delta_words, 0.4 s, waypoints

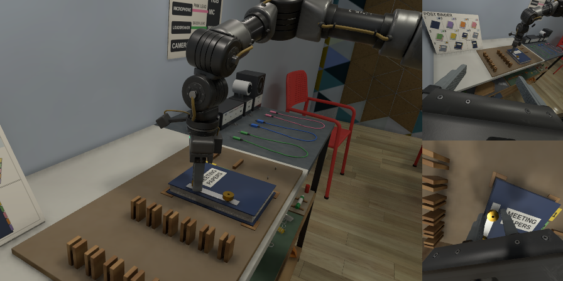R 1 356 619, -1 100 0, -8 0 100, 35. L 100 111 40, -47 37 80, 87 7 49, 110. Base. Camera 419, 3 38 92, 100 -9 0

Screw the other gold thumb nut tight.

R right 1 away 1 ccw 48 tipright 1 L right 0 B500500500
